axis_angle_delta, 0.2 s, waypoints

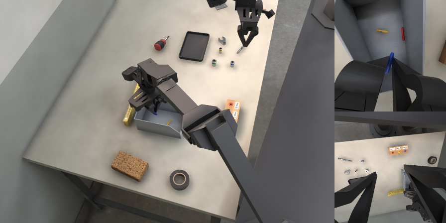R 318 -12 304, -1 13 -99, -28 95 13, 52. L 549 183 65, 0 11 -99, 32 94 10, 6. Camera 188 636 938, 30 -45 -84, -90 -43 -10

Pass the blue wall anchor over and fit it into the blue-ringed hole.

right position: 3.1 -0.5 0.3; rotation: 0.53 0.01 0.85 16.0; gripper: 4.2
left position: -0.1 -1.0 4.3; rotation: -0.51 0.21 -0.83 3.0; gripper: 0.0
